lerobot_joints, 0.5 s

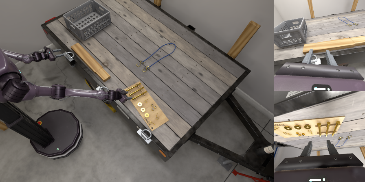R joints 33 -7 54 61 -1 -42 134, 662 -445 890, 69 -12 -71, 17 99 0, 50. L joints -17 49 -36 106 31 -17 27, 482 271 924, 91 -3 -41, -12 -97 -21, 44. Torso joints 875. Base. Camera 196 -972 2246, 35 33 -88, 74 -68 4
{"right_j1.pos": 32.6, "right_j2.pos": -7.5, "right_j3.pos": 53.6, "right_j4.pos": 61.1, "right_j5.pos": -1.3, "right_j6.pos": -42.4, "right_j7.pos": 134.2, "right_grip.pos": 45, "left_j1.pos": -17.0, "left_j2.pos": 49.0, "left_j3.pos": -35.9, "left_j4.pos": 105.5, "left_j5.pos": 31.1, "left_j6.pos": -16.7, "left_j7.pos": 27.4, "left_grip.pos": 40, "t1.pos": 874.9, "forward.pos": 0.0, "left.pos": 0.0, "turn_left.pos": 0.0}

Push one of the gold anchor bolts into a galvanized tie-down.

{"right_j1.pos": 32.5, "right_j2.pos": -7.8, "right_j3.pos": 53.2, "right_j4.pos": 62.2, "right_j5.pos": -0.9, "right_j6.pos": -43.2, "right_j7.pos": 134.3, "right_grip.pos": 45, "left_j1.pos": -17.4, "left_j2.pos": 49.7, "left_j3.pos": -35.6, "left_j4.pos": 106.7, "left_j5.pos": 31.1, "left_j6.pos": -17.4, "left_j7.pos": 27.5, "left_grip.pos": 40, "t1.pos": 823.6, "forward.pos": 0.3, "left.pos": 0.0, "turn_left.pos": 0.0}
